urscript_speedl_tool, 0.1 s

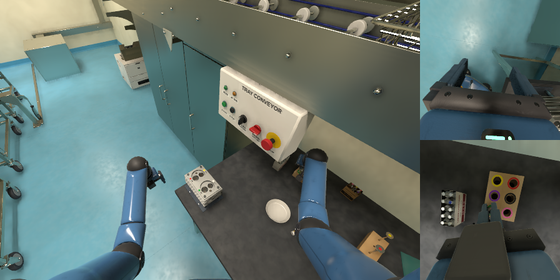R 479 778 538, 24 88 41, 86 0 -52, 8. L -277 812 448, 2 99 15, 81 -11 58, 94. Base. Camera 859, 0 73 68, 100 0 0

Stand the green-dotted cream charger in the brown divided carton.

speedl(in_tool([0.000, 0.000, 0.000, 0.00, 0.00, 0.00]), a=5) # right
rq_move(255) # right
speedl(in_tool([0.000, 0.000, 0.000, 0.00, 0.00, 0.00]), a=5) # left
rq_move(0) # left
set_base([0.000, 0.000, 0.00])
